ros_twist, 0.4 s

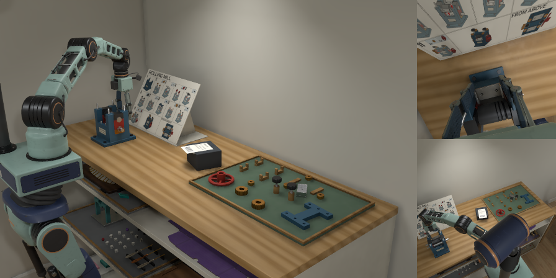R 560 415 113, 0 0 -100, 1 -100 0, 67. Base. Camera -521 -1541 830, 59 72 -36, 77 -63 -1

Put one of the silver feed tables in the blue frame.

twist: {linear: {x: -0.001, y: -0.001, z: -0.014}, angular: {x: 0.00, y: 0.00, z: 0.00}}
gripper: {position: 0.057}
cmd_vel: {linear: {x: 0.000, y: 0.000}, angular: {z: 0.000}}
